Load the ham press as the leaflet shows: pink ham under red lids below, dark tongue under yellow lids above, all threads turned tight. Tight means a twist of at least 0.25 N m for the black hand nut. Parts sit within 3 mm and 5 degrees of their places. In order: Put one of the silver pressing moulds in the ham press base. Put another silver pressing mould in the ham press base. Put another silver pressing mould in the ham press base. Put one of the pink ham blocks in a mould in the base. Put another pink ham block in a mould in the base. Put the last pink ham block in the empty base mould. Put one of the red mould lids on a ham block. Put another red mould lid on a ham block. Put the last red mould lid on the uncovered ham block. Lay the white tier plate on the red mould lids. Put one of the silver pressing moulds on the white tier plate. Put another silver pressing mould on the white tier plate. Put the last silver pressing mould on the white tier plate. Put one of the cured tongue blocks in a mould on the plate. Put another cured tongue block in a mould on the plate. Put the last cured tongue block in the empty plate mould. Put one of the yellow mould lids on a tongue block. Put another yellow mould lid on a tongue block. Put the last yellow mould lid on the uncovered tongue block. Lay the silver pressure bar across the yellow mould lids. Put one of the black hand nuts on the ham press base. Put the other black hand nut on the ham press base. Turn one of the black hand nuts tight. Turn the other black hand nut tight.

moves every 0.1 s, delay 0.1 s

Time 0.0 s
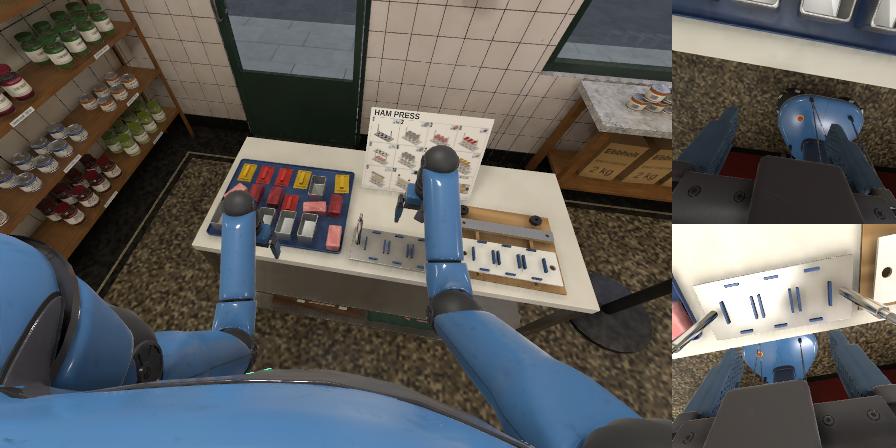C557 R553671362500600500598500481094e552637286 L440694349500600500598500481094e444652271

hold
R503502495 L503499494501498500500
R508507489 L507497485503496499500
R515512479 L511495473505493499500
R522516470500499500500 L516493462508489499471
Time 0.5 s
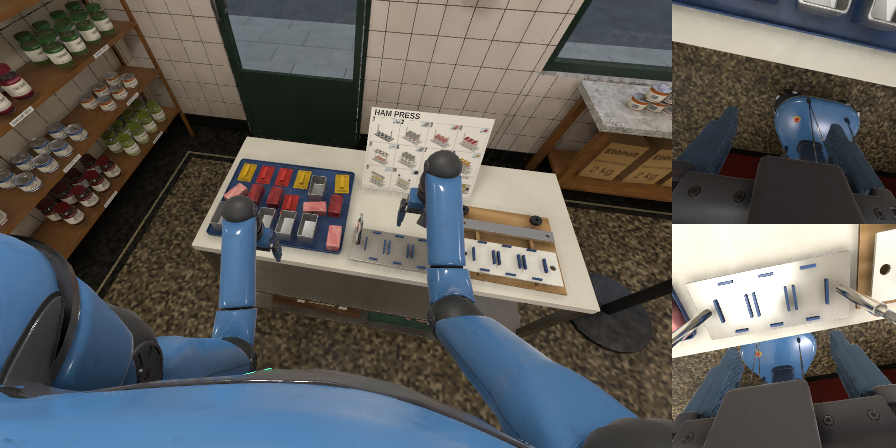C557 R555674359500600500598500481094e553638283 L442693345501600503599500485094e445653267

R526518464 L519491457509488500500
R527517462499498500500 L518491456509489500500
R528516461499497500500 L514493464508491500500
R528515461499496500500 L510496475506494500500
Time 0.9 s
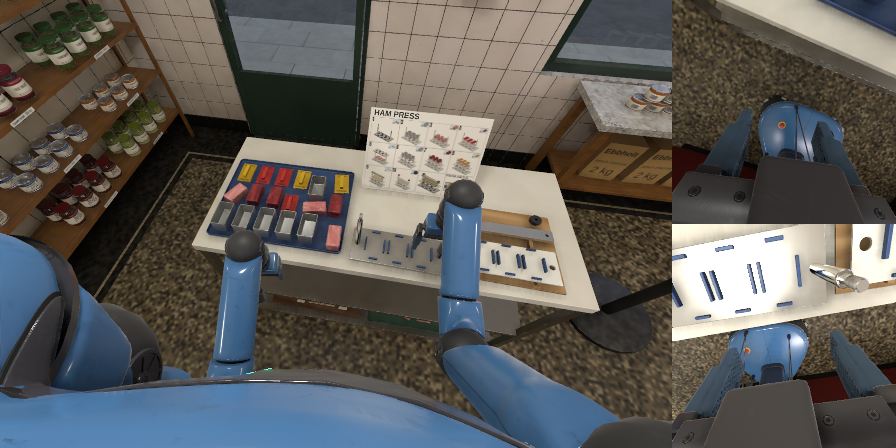C557 R565681346500600500599500483094e556646270 L448690329500599515600500501065e445653243

R527514462499495500500 L506499487503497499500
R528513463498495500500 L501500496
R529511462498494500500
R530509461499494501500
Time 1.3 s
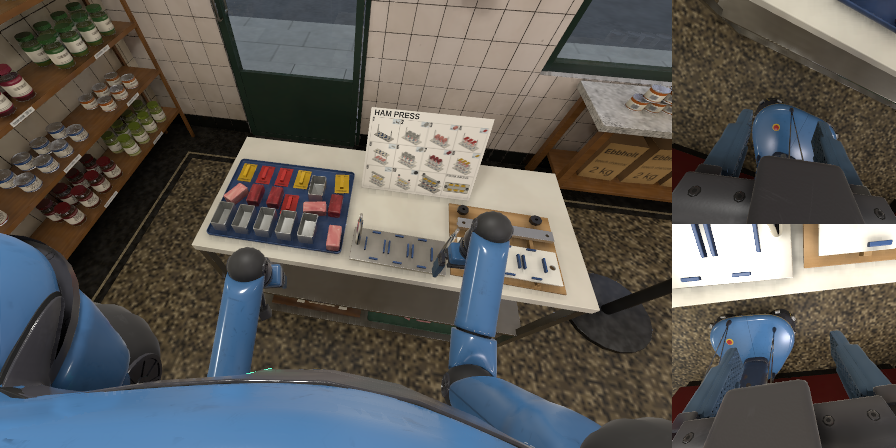C557 R580687326499600498600501491094e558651255 L451689322499598521600500507065e443651232

R531508461499495501500
R532508461499495500500
R532507462501495499500
R533505463502495499500 L500500500
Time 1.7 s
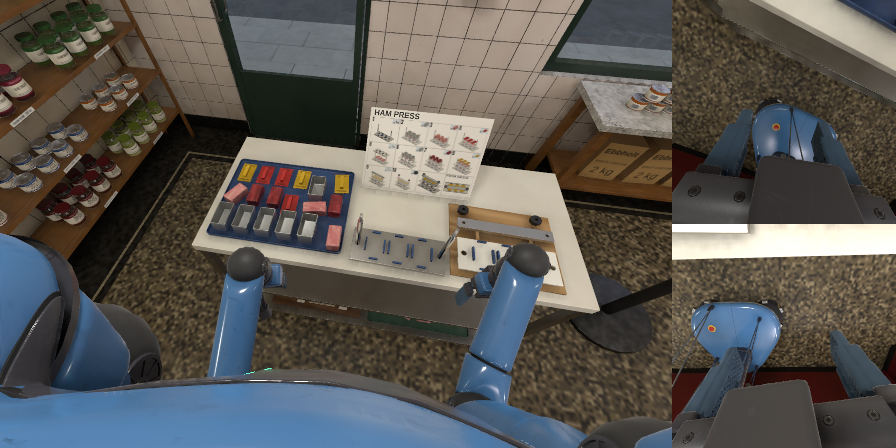C557 R593691308498600498600502500094e557653244 L451689322499598521600500507065e443651233

R533504464501497498500
R534503464501498498500
R533503465
R532503467
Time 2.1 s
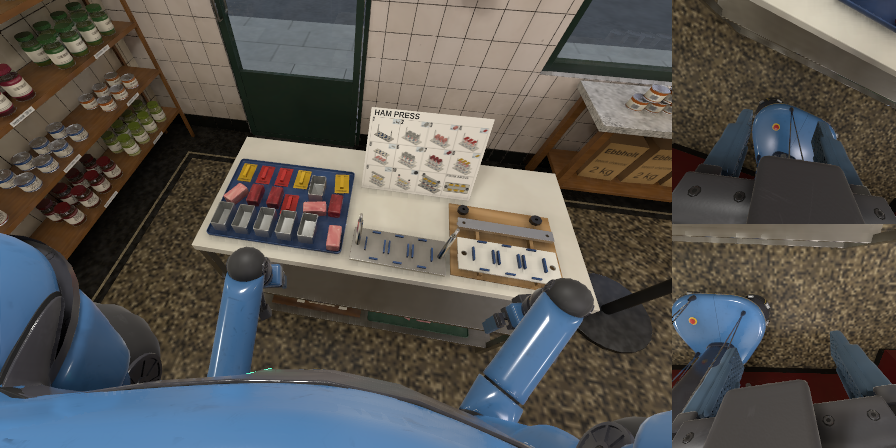C557 R608693292499600500600501505094e555654237 L451689322499598521600499507065e443651232

R527502472
R519501481
R511501490
R504500497
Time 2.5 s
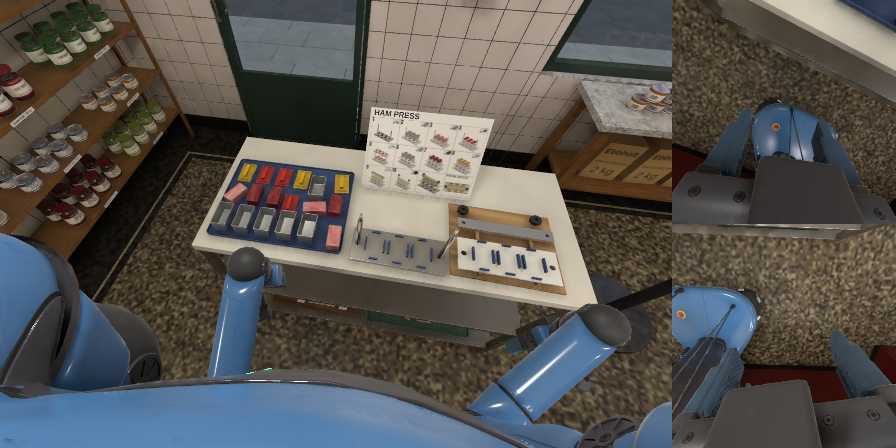C557 R618694281499600500600501505094e555654236 L451689322499598521600500507065e443651233

hold
hold
hold
B502501498
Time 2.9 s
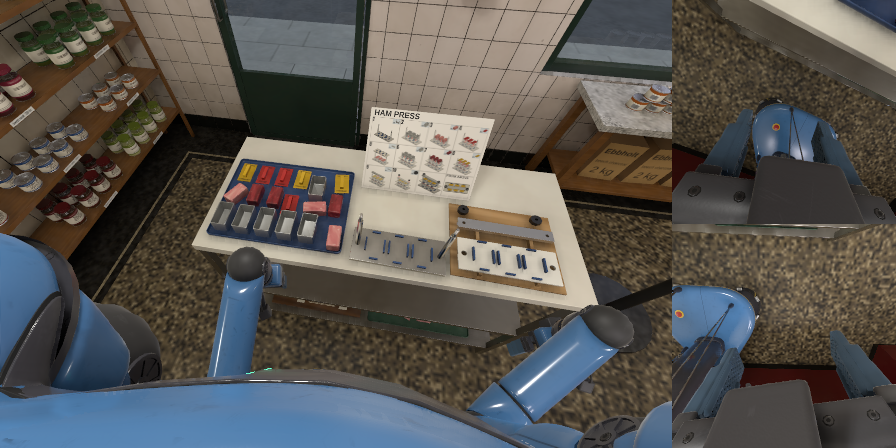C557 R619694281500600500600500505094e555654236 L451689322499598521600500507065e443651232

B508504493
B515507487
B522511481
B529514475
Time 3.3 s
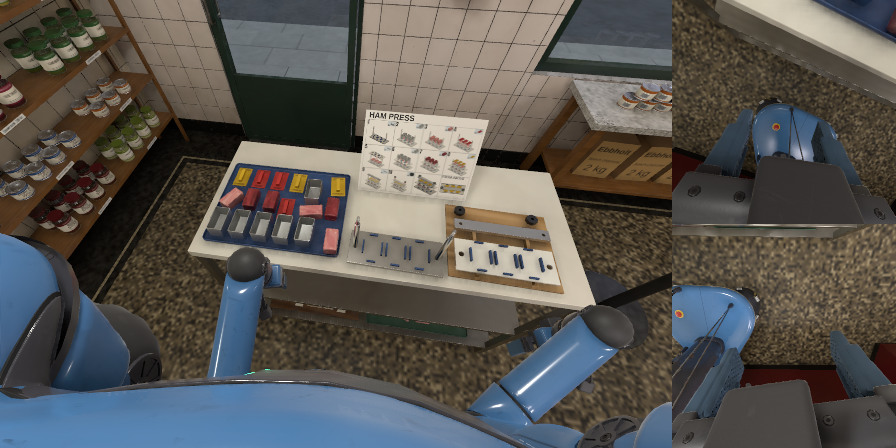C557 R619694282500600500600500505094e555654237 L451688322499598521600500507065e443651232

R499500503 B534515471
B536516468
B537517467
B537517467
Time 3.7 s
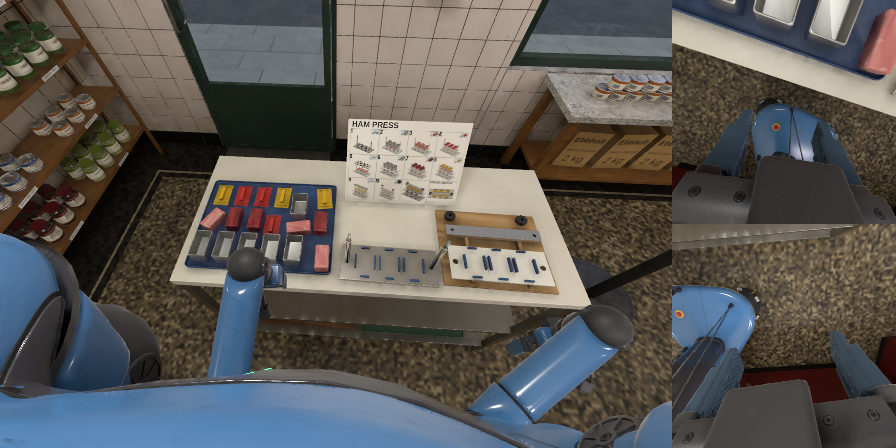C557 R619694281500600500600500505094e556653234 L452689321499598521600499507065e444651229

B535516469
B531514472
B526512477
B520510482
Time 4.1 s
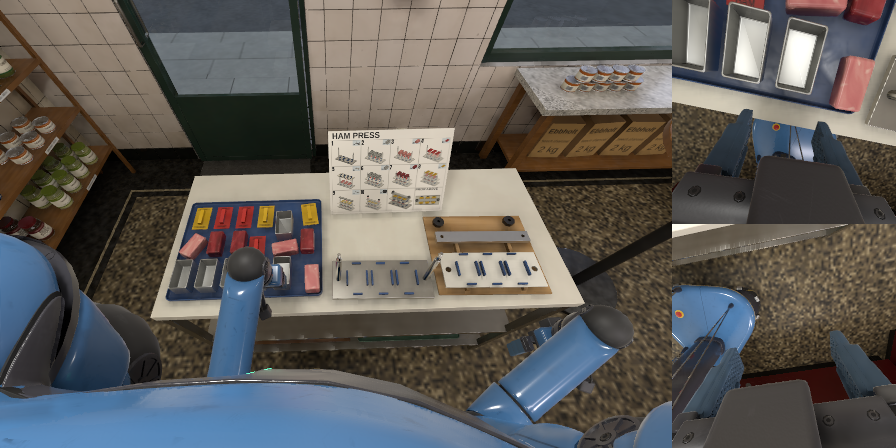C557 R619694281500600500600500505094e556653234 L451689321499598521600499507065e444651230

B513507488
B506503495
hold
hold
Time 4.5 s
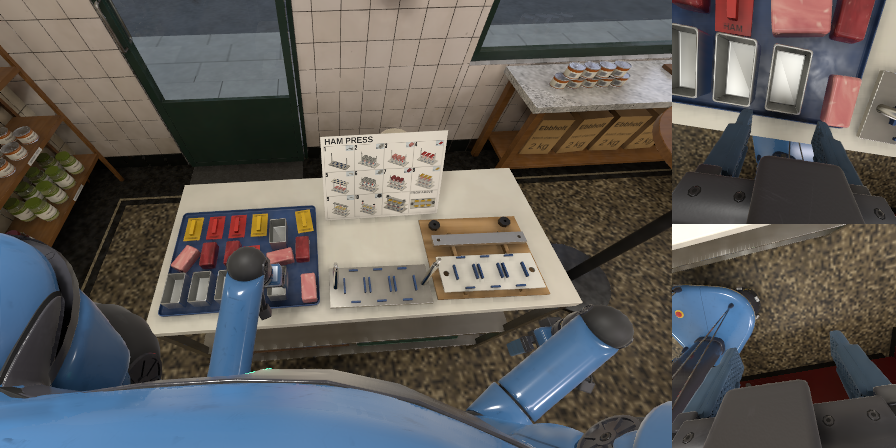C557 R619694280500600500600500505094e555653235 L451689321499598520600500507065e443651232

hold
hold
hold
hold
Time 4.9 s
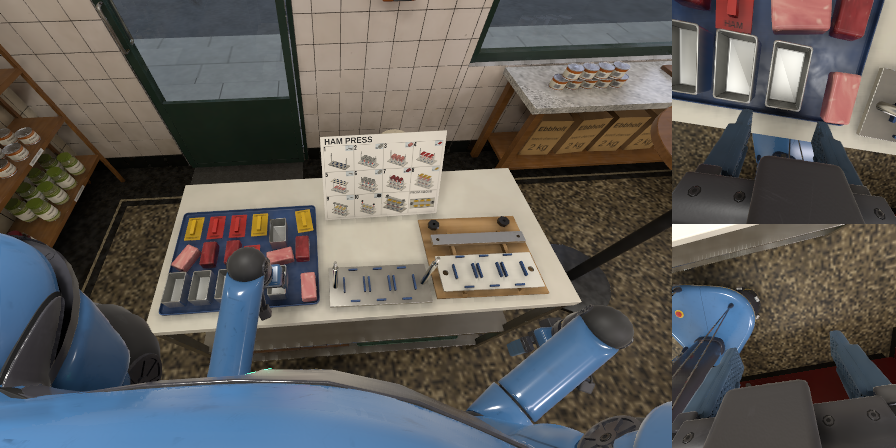C557 R619694281500600500600500505094e555654237 L451689322499598521600500507065e443651233

hold
hold
hold
L500506503
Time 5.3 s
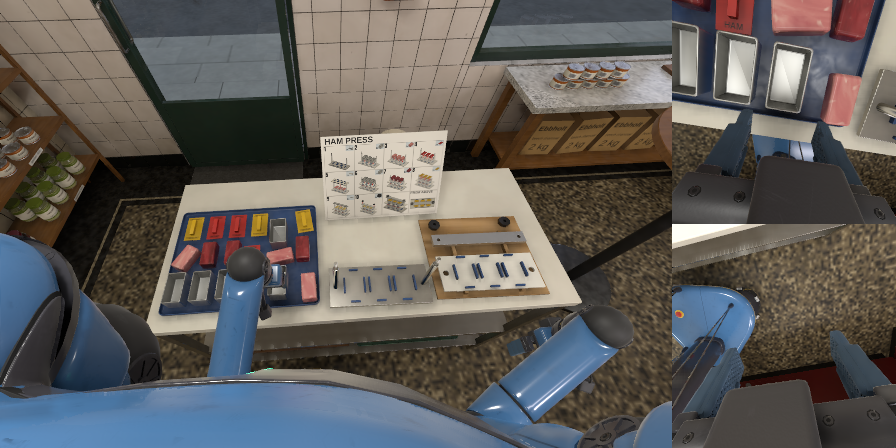C557 R619694281500600500600500505094e555654236 L451689322499598521600500507065e443651232

L500514508
L499521512
L499525514
L500520511
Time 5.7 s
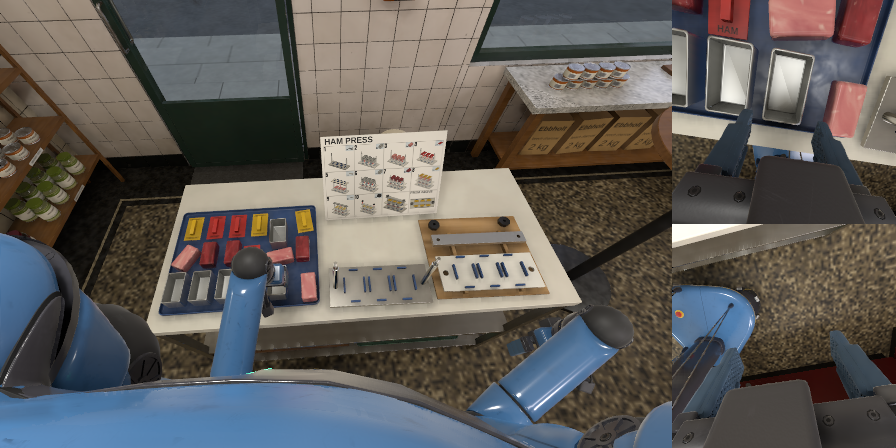C557 R619694281500600500600500505094e555654236 L451696325499598521600500507065e444652234

L500513507
L500506503
hold
hold
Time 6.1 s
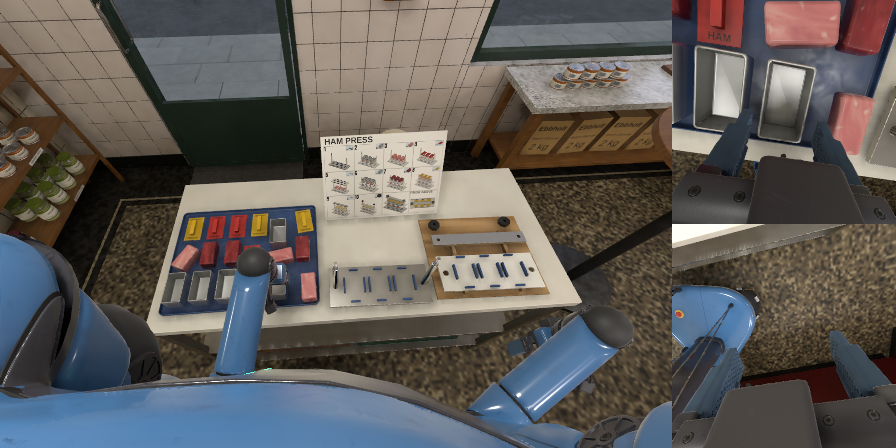C557 R619694281500600500600500505094e555654236 L451701328499598521600500507065e444652237

hold
L499507504
L499514508
L500518509
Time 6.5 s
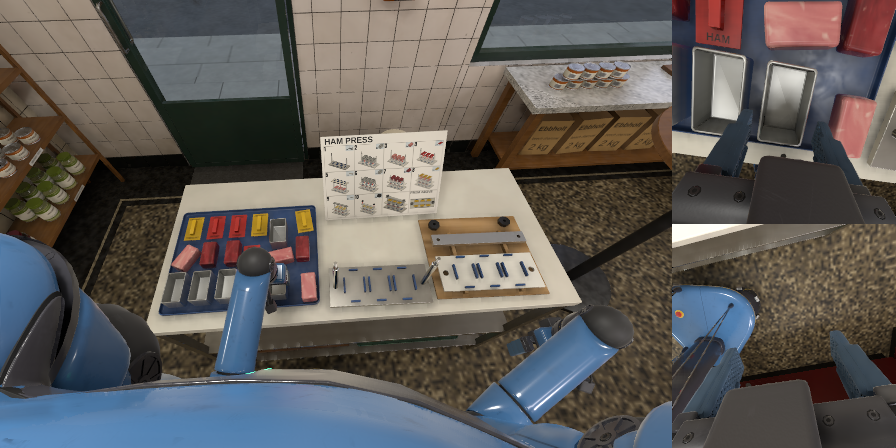C557 R619694281500600500600500505094e555654236 L451703329499598521600500507065e444652237

L500519508
L500517506
L500514504
L500508501
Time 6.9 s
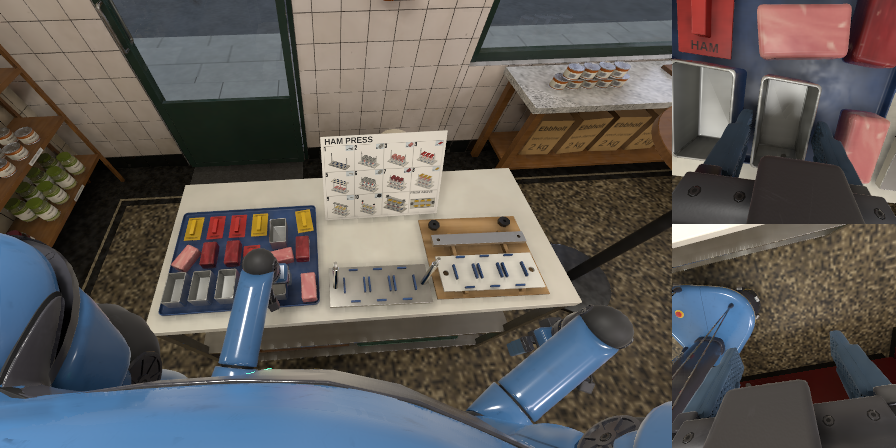C557 R619694281500600500600500505094e555654236 L451710332499598521600500507065e444653241

hold
hold
L500500500500500500480
hold
hold
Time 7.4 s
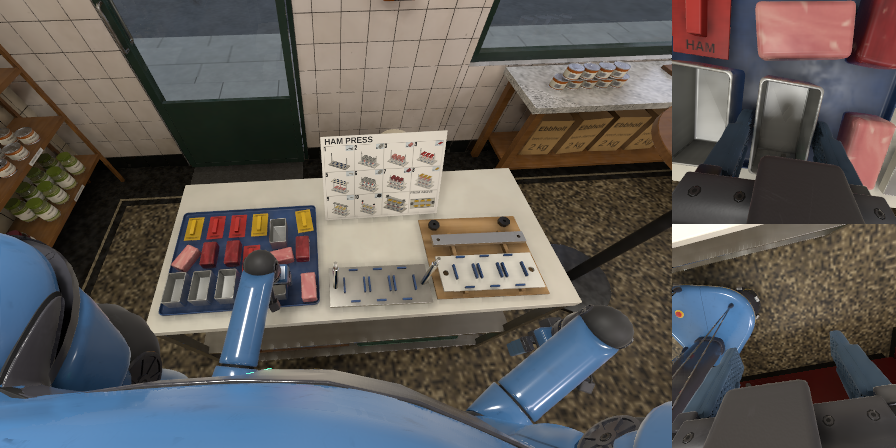C557 R619694281500600500600500505094e555654236 L451713333499598521600500507065e444653241

hold
hold
hold
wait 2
L500489499
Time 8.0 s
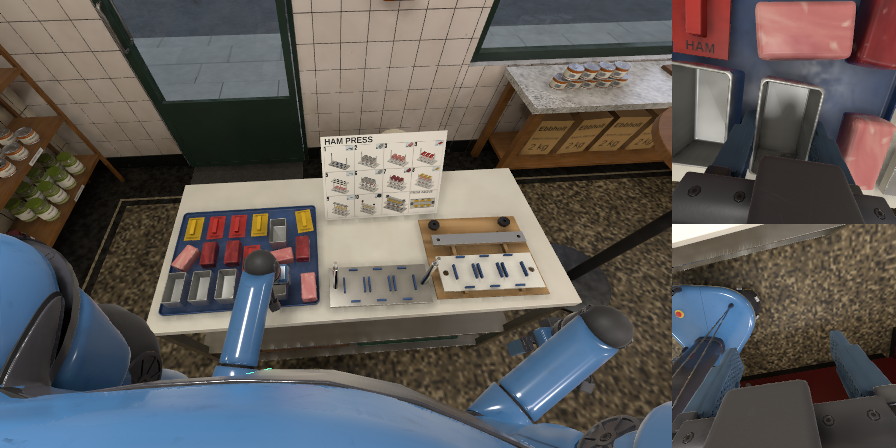C557 R619694281500600500600500505094e555654236 L451713333499598521600500507056e444653241

L502478498
L510472492
L518470486
L528473480
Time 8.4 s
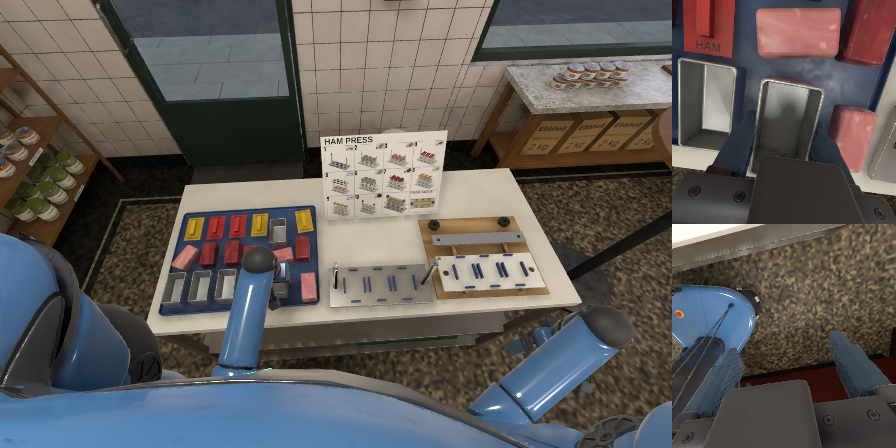C557 R619694281500600500600500505094e555654236 L453705331499598521600500507056e444653240

L536479475
L540486472
L543491473
L546495477
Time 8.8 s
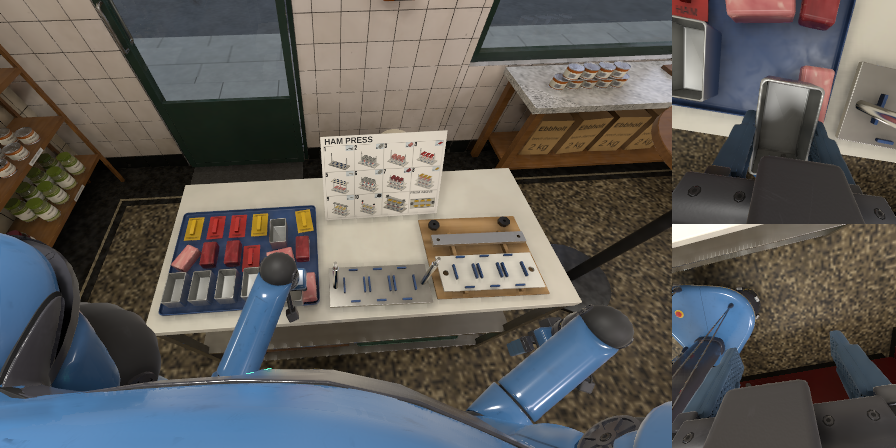C557 R619694281500600500600500505094e555654236 L468695321498598521600500507056e438652236

L548498481
L550501488499501500500
L551503494
L552504501
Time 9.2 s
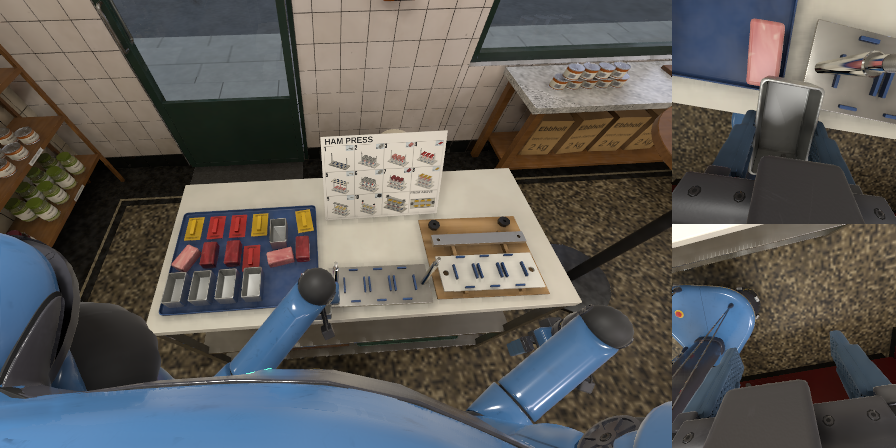C557 R619694281500600500600500505094e555654236 L489694312498598521600501506056e436653244

L552505507
L551505512500501499500
L550504516
L549503520500501499500
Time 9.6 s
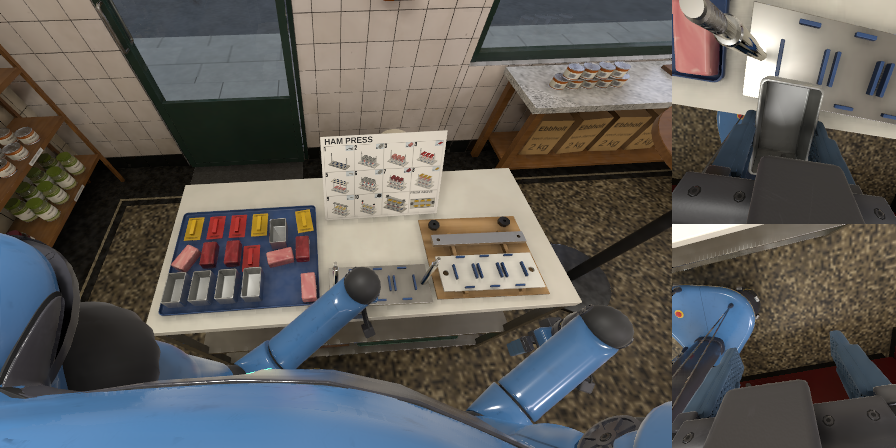C557 R619694281500600500600500505094e555654236 L511697315498598520600501506056e449654256

L547504522
L546506524
L545507524
L541508522501501499500
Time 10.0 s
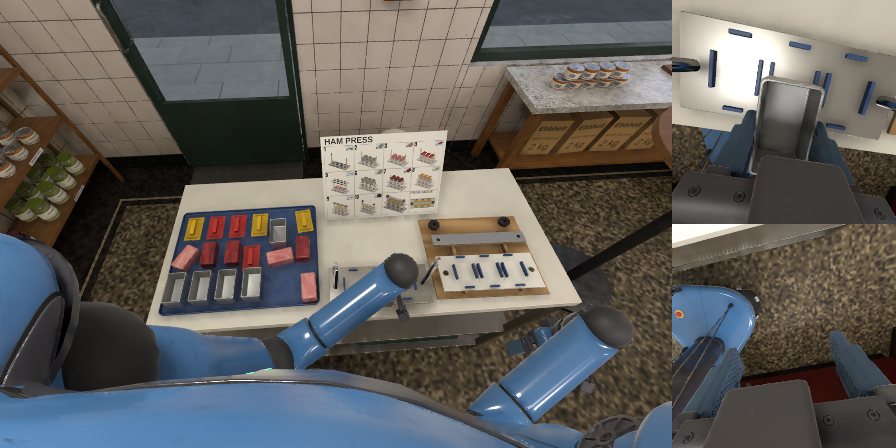C557 R619694281500600500600500505094e555654236 L532699324498598520600501505056e467650268

L535509520
L525507515
L516504509
L509503505
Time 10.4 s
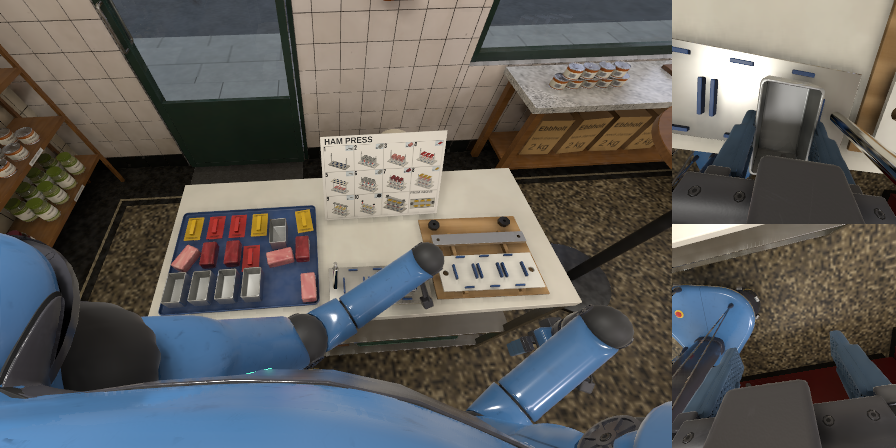C557 R619694281500600500600500505094e555654236 L547703332499598521600500504056e481643277

L505502502
L502500501
hold
L500499500
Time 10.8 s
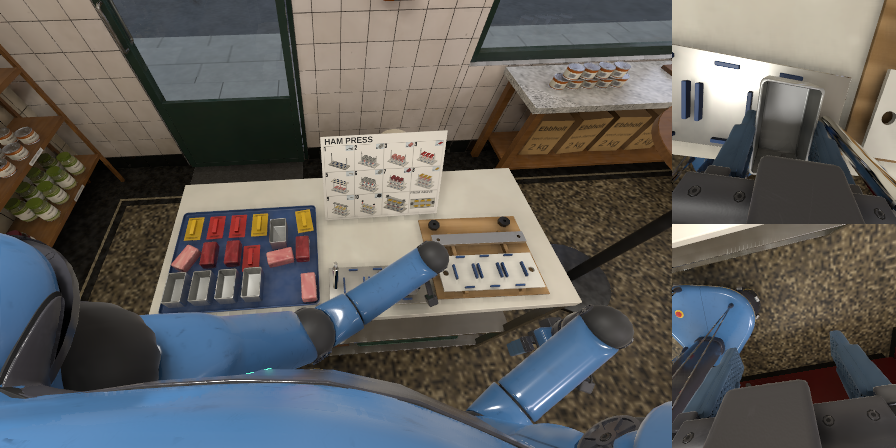C557 R619694281500600500600500505094e555654236 L551704334499598521600500504056e484642278

hold
hold
L501505499
L501511497
L501512498
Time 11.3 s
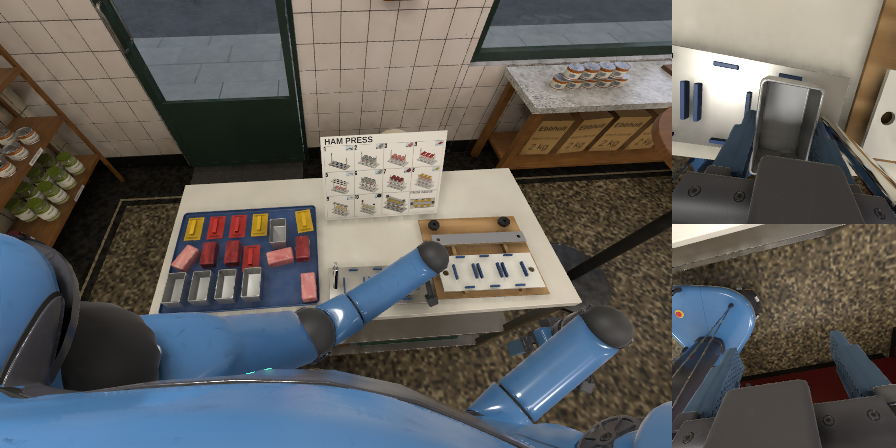C557 R619694281500600500600500505094e555654236 L551705334499598521600500504056e484641279

L500511499
L500506500
L500501500
hold
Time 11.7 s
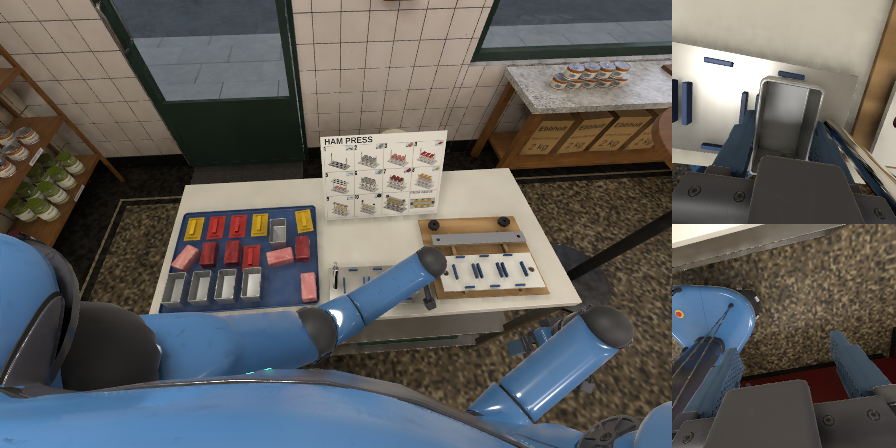C557 R619694281500600500600500505094e555654236 L551710333500598521600500504056e484641279

hold
L500500500500500500510
hold
hold
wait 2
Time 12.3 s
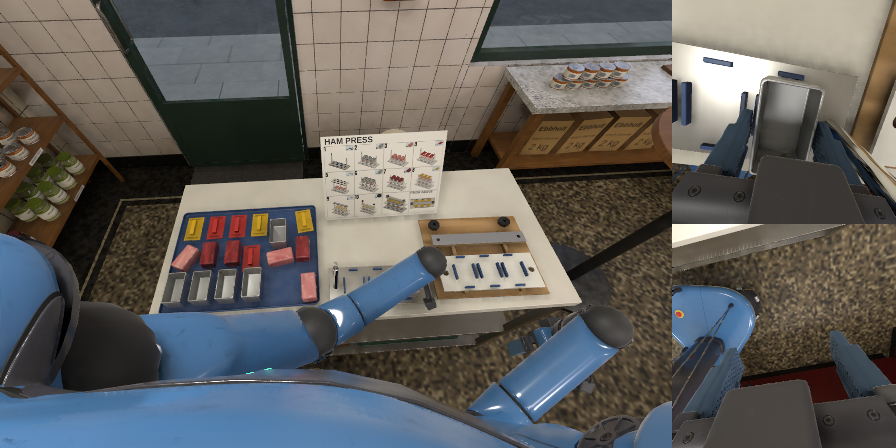C557 R619694281500600500600500505094e555654236 L551710333500598521600500504066e484641279

hold
L499494499
L499484499
L497476501
L491473504
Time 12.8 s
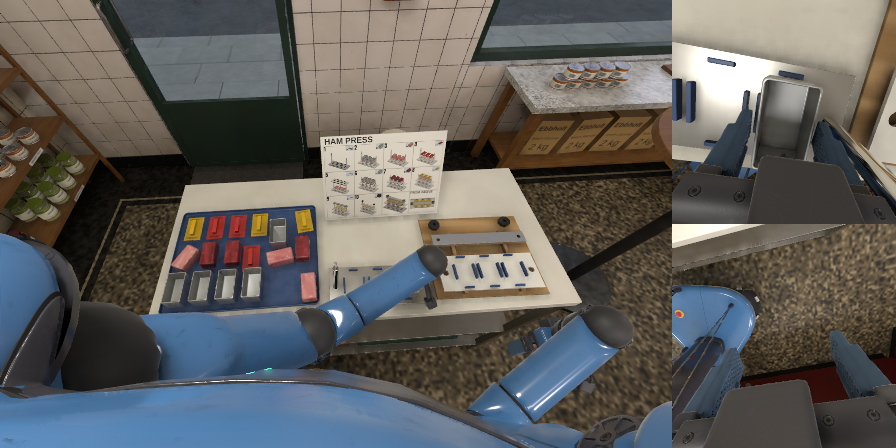C557 R619694281500600500600500505094e555654236 L551707333500598521600499504066e484642278

L479474509
L465477514
L456482518
L451488520
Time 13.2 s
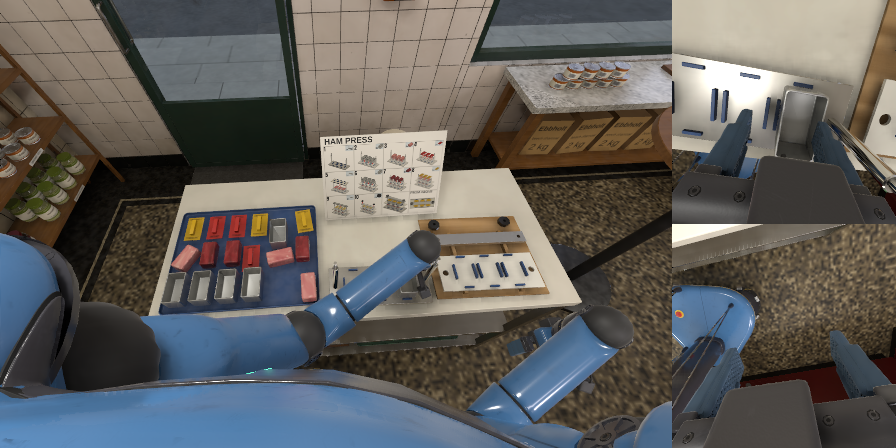C557 R619694281500600500600500505094e555654236 L542695337500598521600499504066e477645278

L449492520
L450496520
L450499520500499501500
L450501520
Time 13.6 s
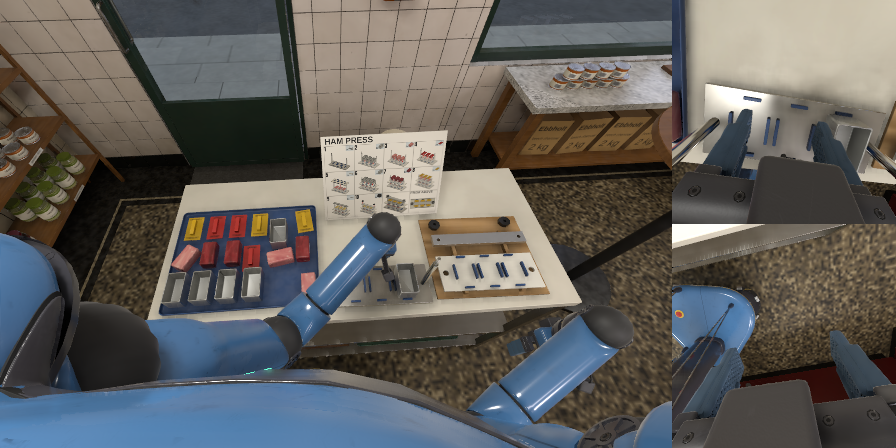C557 R619694281500600500600500505094e555654236 L523691345500598521600499504066e466648276

L450502520
L450503520
L450504520
L450504520
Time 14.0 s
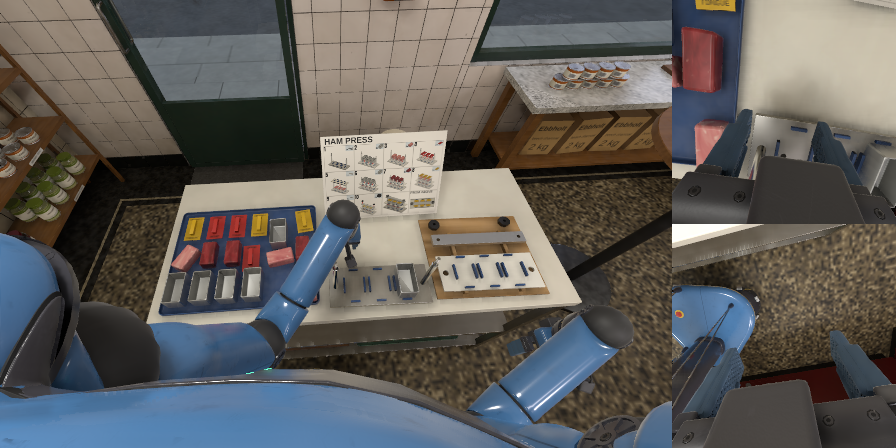C557 R619694281500600500600500505094e555654236 L498692355500598521600499504066e458650275

L450505520
L451507519
L451510519
L452512520
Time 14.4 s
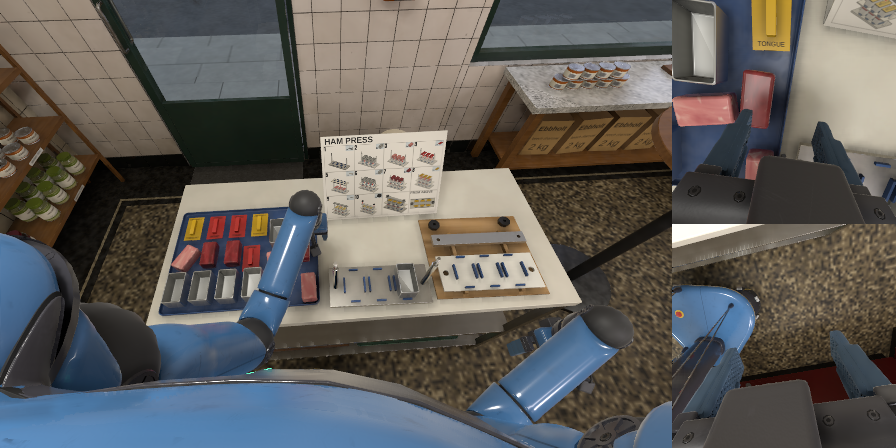C557 R619694281500600500600500505094e555654236 L475694364500598521600499505066e452651276

L454514519
L455516518
L463514515
L474510511
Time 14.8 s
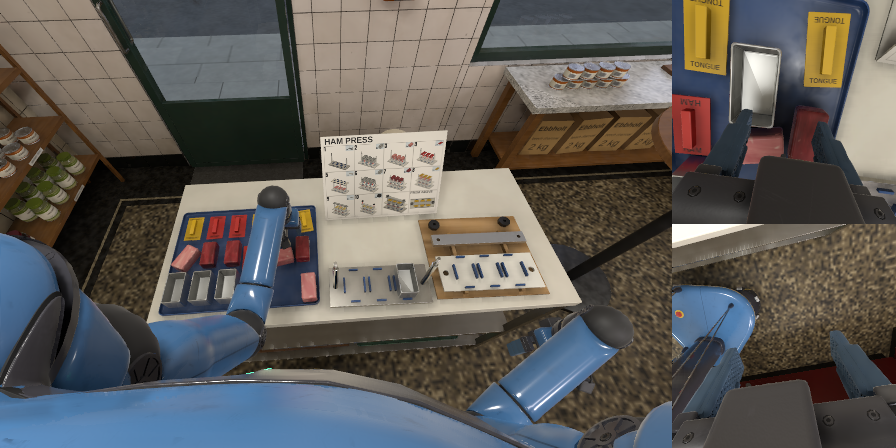C557 R619694281500600500600500505094e555654236 L454701372500598521600499505066e448650281

L485505506
L494502502
hold
hold
